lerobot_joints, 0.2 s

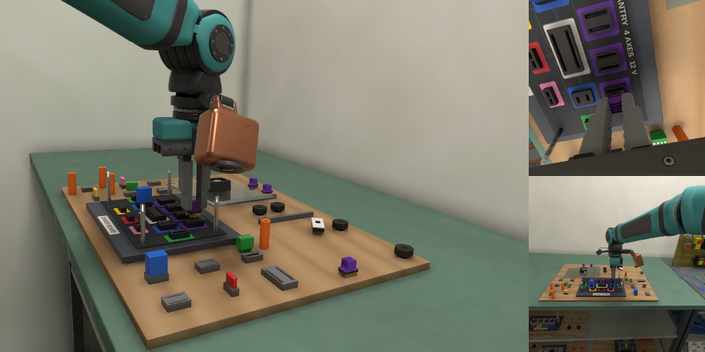R joints -42 -4 113 0 70 114, 463 361 67, 0 0 -100, 95 31 0, 12. Camera 411 -262 256, 24 94 -23, 97 -23 5
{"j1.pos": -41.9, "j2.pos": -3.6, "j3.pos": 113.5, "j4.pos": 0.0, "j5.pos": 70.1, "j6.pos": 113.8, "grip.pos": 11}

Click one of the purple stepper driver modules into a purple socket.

{"j1.pos": -41.9, "j2.pos": -3.5, "j3.pos": 114.0, "j4.pos": 0.0, "j5.pos": 69.5, "j6.pos": 113.7, "grip.pos": 0}
